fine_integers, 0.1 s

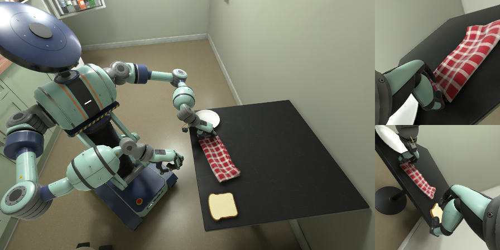R 592 32 151, 37 -8 -93, 52 84 14, 18, tips 17 24 107, 17 70 108, 6 44 75, -10 40 66. L 552 341 8, 6 3 -100, -81 -59 -7, 14, tips 17 -26 106, 17 -67 106, 7 -43 70, -10 -41 62. Camera 884 -186 826, -44 50 -75, 78 62 -5
59178,3157,15129,7820,26402,452,1806,1709,2368,10675,1721,6992,10768,650,4357,7453,-992,3988,6646,55177,34104,774,-27510,13993,-615,1398,1672,-2606,10558,1744,-6662,10650,652,-4347,6976,-963,-4097,6152

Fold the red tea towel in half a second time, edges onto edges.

59184,3173,15118,7820,26400,450,1820,1669,2355,10733,1646,7049,10779,647,4358,7463,-994,3992,6574,55179,34158,680,-27078,14238,-860,1094,1668,-2772,10557,1743,-6573,10654,651,-4346,7087,-964,-4046,6263
